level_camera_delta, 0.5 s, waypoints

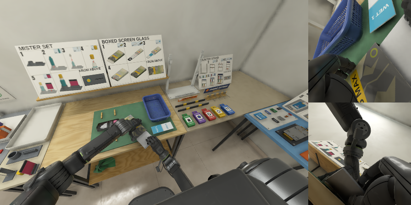R -40 638 294, -63 28 73, -29 -95 11, 2, tips 13 30 104, 18 45 104, 3 44 105, -11 42 102, -23 43 92. L -130 639 382, -22 96 17, -63 -1 -78, 81, tips 13 14 102, 17 -92 102, 3 -92 104, -11 -93 101, -23 -85 87. Base. Camera 663, 0 71 71, 100 0 0

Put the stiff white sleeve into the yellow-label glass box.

R500500500500500500515t500490500i501511500m500510500r500514500l500513500 L501501500500500500497t502490503i500502501m500504501r500503501l500500500 B500500500
